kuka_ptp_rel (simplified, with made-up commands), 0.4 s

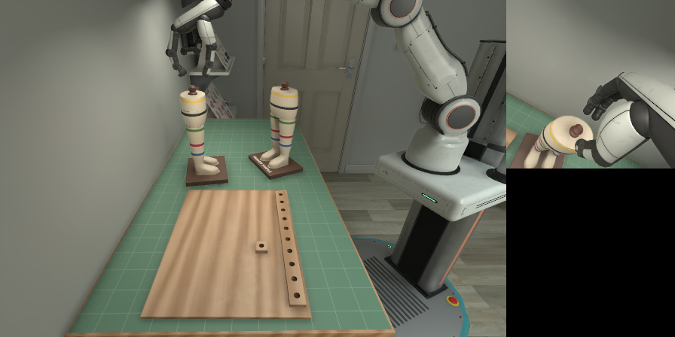R joints 30 34 50 -15 66 -23, 751 -361 361, 4 -2 -100, 90 -43 5, 50, tips 21 31 177, 34 102 178, 9 102 178, -14 57 94, -30 56 84. Torso joints 531. Base. Camera 910 464 492, -34 -79 -50, -92 39 1

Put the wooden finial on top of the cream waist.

PTP_REL {A1 0.52, A2 -14.54, A3 20.60, A4 2.98, A5 -7.25, A6 1.12}
GRIP(60.1)
